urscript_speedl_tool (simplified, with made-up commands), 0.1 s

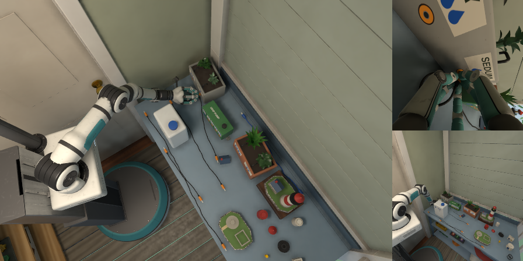R -56 1428 707, 92 36 16, 26 -26 -93, 8, tips 0 -11 147, 13 -3 147, 7 10 147, -7 10 146, -11 -3 146. Base. Camera 1474, -4 95 32, 100 4 0

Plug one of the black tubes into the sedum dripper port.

speedl(in_tool([0.000, 0.000, 0.000, -0.43, 0.13, -0.84]), a=5)
rq_move(232)
set_thumb([0.000, 0.000, 0.000])
set_index([0.000, 0.000, 0.000])
set_middle([0.000, 0.000, 0.000])
set_ring([0.000, 0.000, 0.000])
set_little([0.000, 0.000, 0.000])
set_base([0.000, 0.000, 0.00])
